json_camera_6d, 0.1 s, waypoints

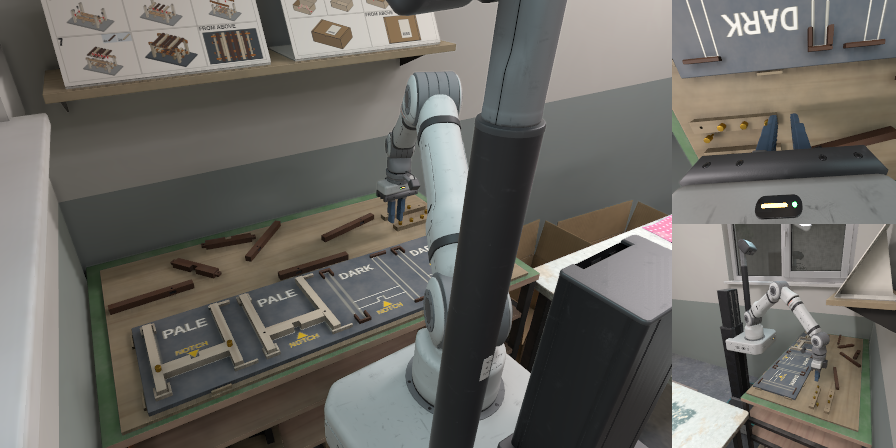R 175 -20 1364, 1 86 51, -89 24 -39, 18. Base. Camera 751, -1 -86 -51
{"arm": {"position": [0.175, -0.020, 1.364], "rotation": [0.456, 0.447, -0.769, -0.890, 0.239, -0.389], "gripper": 0.018}, "base": [0.000, 0.000, 0.000]}

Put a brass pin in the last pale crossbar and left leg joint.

{"arm": {"position": [0.193, -0.026, 1.390], "rotation": [0.456, 0.450, -0.768, -0.890, 0.243, -0.386], "gripper": 0.018}, "base": [0.000, 0.000, 0.000]}
